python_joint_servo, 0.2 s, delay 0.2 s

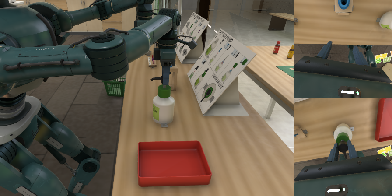R joints 94 6 -85 66 -88 96 -119, 522 11 994, 0 1 -100, -1 -100 -1, 28. L joints 97 55 -80 101 97 -105 35, 452 272 1039, -1 0 -100, -21 -98 0, 67. Torso joints 367. Base. Camera 430 -680 1317, 3 86 -50, 100 -3 0
right.servo_j([1.641, 0.103, -1.479, 1.160, -1.540, 1.683, -2.070])
right.gripper.move(0.028)
left.servo_j([1.692, 0.955, -1.396, 1.757, 1.699, -1.835, 0.616])
left.gripper.move(0.067)
torso.move(0.367)
base.move(0.000, 0.000, 0.000)

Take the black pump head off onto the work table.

right.servo_j([1.678, 0.095, -1.460, 1.140, -1.517, 1.718, -2.078])
right.gripper.move(0.018)
